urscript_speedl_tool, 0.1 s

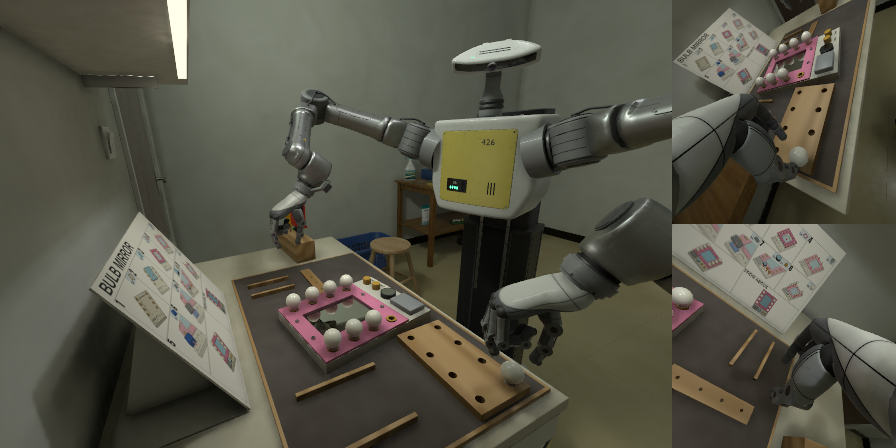R -154 306 836, 0 100 0, -90 0 -43, 25, tips 14 22 134, 16 79 135, 7 47 80, -11 43 71. L 265 342 395, 0 100 0, 94 0 -34, 24, tips 14 -23 134, 16 -79 135, 6 -47 80, -10 -43 72. Base. Camera 426, -1 29 96, 100 5 0

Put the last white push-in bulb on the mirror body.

speedl(in_tool([0.000, 0.000, 0.000, 0.00, 0.00, 0.00]), a=5) # right
rq_move(193) # right
set_thumb([0.000, 0.000, 0.000]) # right
set_index([0.000, 0.000, 0.000]) # right
set_middle([0.000, 0.000, 0.000]) # right
set_ring([0.000, 0.000, 0.000]) # right
speedl(in_tool([0.008, -0.006, 0.100, 0.00, 0.00, 0.00]), a=5) # left
rq_move(195) # left
set_thumb([0.000, 0.000, 0.000]) # left
set_index([0.000, 0.000, 0.000]) # left
set_middle([0.000, 0.000, 0.000]) # left
set_ring([0.000, 0.000, 0.000]) # left
set_base([0.000, 0.000, 0.00])
